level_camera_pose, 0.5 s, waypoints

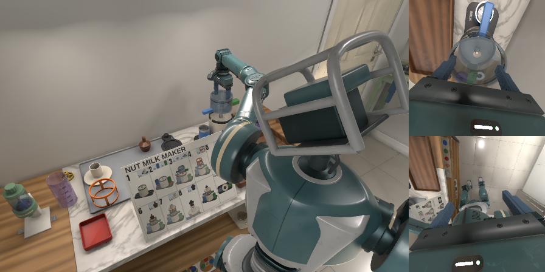R 531 315 529, 0 100 0, 75 0 -66, 110. L 89 610 1110, 1 100 1, -52 0 85, 89. Base. Camera 1734, 0 62 79, 100 0 0
R633579382500600500575500434110 L522653528501600501448500585089 B500500500

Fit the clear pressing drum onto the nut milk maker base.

L523654528501600501448500585093
